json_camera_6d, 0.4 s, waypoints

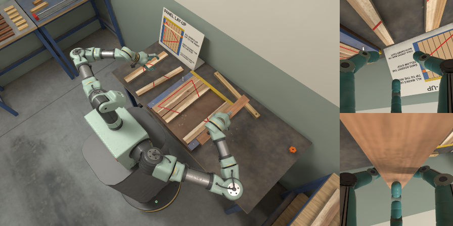R 315 24 1218, 44 -17 88, -29 -96 -4, 34, tips 0 -34 146, 29 19 147, -6 4 138. L -113 -353 1483, 64 0 77, -64 -56 53, 66, tips 0 41 147, 36 -21 147, -35 -21 147. Base. Camera 2163, -8 -47 -88
{"right": {"position": [0.315, 0.024, 1.218], "rotation": [-0.847, 0.241, 0.475, -0.294, -0.955, -0.040], "gripper": 0.034, "thumb": [0.000, -0.034, 0.146], "index": [0.029, 0.019, 0.147], "middle": [-0.006, 0.004, 0.138]}, "left": {"position": [-0.113, -0.353, 1.483], "rotation": [-0.428, 0.829, 0.360, -0.635, -0.560, 0.532], "gripper": 0.066, "thumb": [0.000, 0.041, 0.147], "index": [0.036, -0.021, 0.147], "middle": [-0.035, -0.021, 0.147]}, "base": [0.000, 0.000, 0.000]}

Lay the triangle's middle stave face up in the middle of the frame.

{"right": {"position": [0.275, -0.062, 1.176], "rotation": [-0.940, 0.092, 0.327, -0.200, -0.928, -0.314], "gripper": 0.019, "thumb": [-0.001, -0.013, 0.138], "index": [0.011, -0.007, 0.135], "middle": [-0.006, 0.004, 0.138]}, "left": {"position": [-0.068, -0.362, 1.416], "rotation": [-0.675, 0.450, 0.584, -0.248, -0.884, 0.395], "gripper": 0.067, "thumb": [0.000, 0.041, 0.147], "index": [0.035, -0.021, 0.147], "middle": [-0.036, -0.021, 0.147]}, "base": [0.000, 0.000, 0.000]}
